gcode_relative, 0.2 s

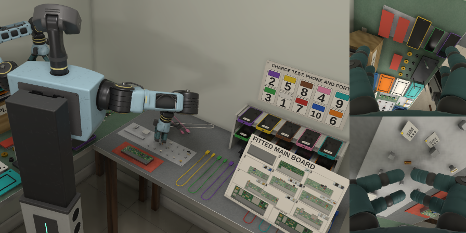R 444 -286 871, -6 20 -98, -95 -30 0, 7, tips 19 -12 109, 19 11 109, -19 11 109, -19 -11 109. L 418 320 1177, 0 0 -100, 0 -100 0, 112, tips 19 66 131, 19 -66 131, -19 -66 131, -19 66 131. Base. Camera -1015 -670 1982, 83 18 -53, 25 -96 7

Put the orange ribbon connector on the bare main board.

T1 G91 G1 X0.2 Y-0.1 Z-5.5 A0.0 B0.0 C0.0 S6.8
